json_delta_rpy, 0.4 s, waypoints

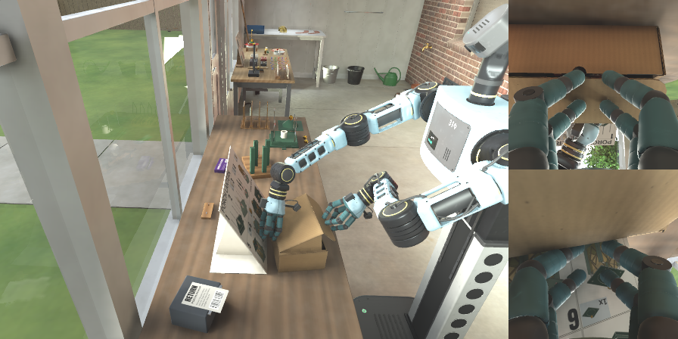R 621 33 89, 19 40 -89, -23 90 36, 16, tips 19 -16 131, 19 16 131, -19 16 131, -19 -16 131. L 405 -10 120, 73 10 -67, -14 99 0, 17, tips 19 16 131, 19 -16 131, -19 -16 131, -19 16 131. Base. Camera 657 891 864, 2 -86 -51, -100 -3 2

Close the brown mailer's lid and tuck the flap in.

{"right": {"position": {"x": -7.2, "y": -1.2, "z": -1.3}, "rotation": {"roll": 0.0, "pitch": 0.2, "yaw": 0.0}, "grip": 0.14, "thumb": {"thumb_x": -0.1, "thumb_y": 1.0, "thumb_z": -1.0}, "index": {"index_x": 0.0, "index_y": -0.8, "index_z": -0.9}, "middle": {"middle_x": 0.0, "middle_y": 0.3, "middle_z": 0.1}, "ring": {"ring_x": 0.0, "ring_y": 0.2, "ring_z": 0.0}}, "left": {"position": {"x": 13.6, "y": 1.7, "z": 2.6}, "rotation": {"roll": 0.4, "pitch": -0.9, "yaw": -0.1}, "thumb": {"thumb_x": -0.1, "thumb_y": -0.6, "thumb_z": 0.2}, "index": {"index_x": 0.0, "index_y": -0.2, "index_z": 0.3}, "middle": {"middle_x": 0.0, "middle_y": -2.2, "middle_z": 0.6}, "ring": {"ring_x": 0.0, "ring_y": 1.1, "ring_z": 0.0}}, "base": {"forward": 0.1, "left": -0.1, "turn_left": 0.0}}
